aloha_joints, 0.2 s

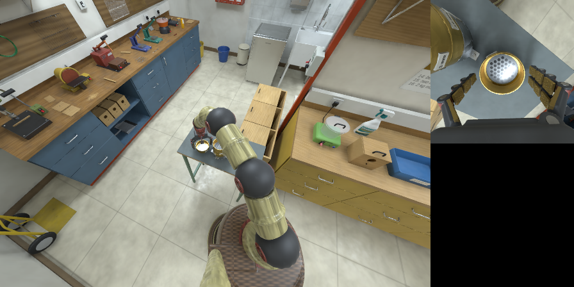R joints -27 53 24 65 0 38 12, 652 320 42, -1 0 -100, -26 97 0, 124. Torso joints 408. Camera 50 199 1025, 54 2 -84, 4 -100 0
[-0.475, 0.925, 0.417, 1.131, 0.002, 0.669, 0.215, 0.94, 0.408]

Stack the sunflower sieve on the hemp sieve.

[-0.475, 0.950, 0.419, 1.116, 0.001, 0.658, 0.215, 0.73, 0.408]
